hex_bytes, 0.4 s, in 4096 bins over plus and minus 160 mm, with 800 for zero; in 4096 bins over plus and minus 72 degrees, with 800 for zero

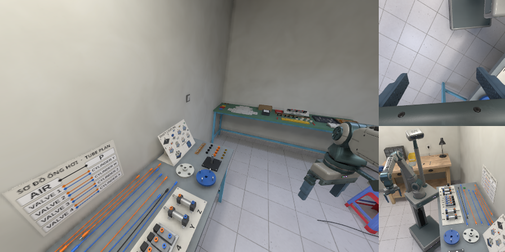R 438 392 284, 0 100 0, -100 0 -9, 110. Base. Head -5 26. Camera 801, 0 44 90, 100 0 0

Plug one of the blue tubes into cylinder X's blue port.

7FB80980380080080000085B800825800800
